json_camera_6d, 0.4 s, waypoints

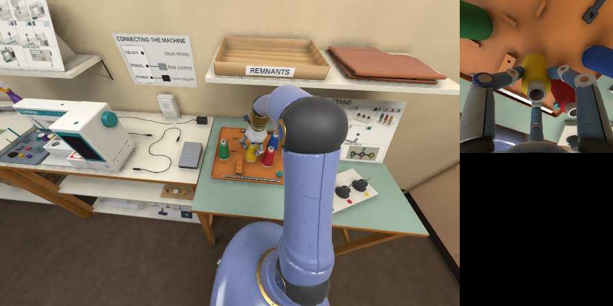R 108 -25 762, -2 54 84, 100 6 -2, 39, tips 0 -28 146, 23 14 146, -23 14 146. Base. Camera 1469, 0 -64 -77
{"arm": {"position": [0.108, -0.025, 0.762], "rotation": [0.059, -0.841, 0.538, 0.998, 0.059, -0.016], "gripper": 0.039, "thumb": [0.000, -0.028, 0.146], "index": [0.023, 0.014, 0.146], "middle": [-0.023, 0.014, 0.146]}, "base": [0.000, 0.000, 0.000]}

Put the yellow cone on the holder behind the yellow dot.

{"arm": {"position": [0.134, -0.069, 0.673], "rotation": [0.060, -0.840, 0.539, 0.998, 0.065, -0.009], "gripper": 0.024, "thumb": [0.000, -0.014, 0.140], "index": [0.005, 0.004, 0.138], "middle": [-0.006, 0.004, 0.138]}, "base": [0.000, 0.000, 0.000]}
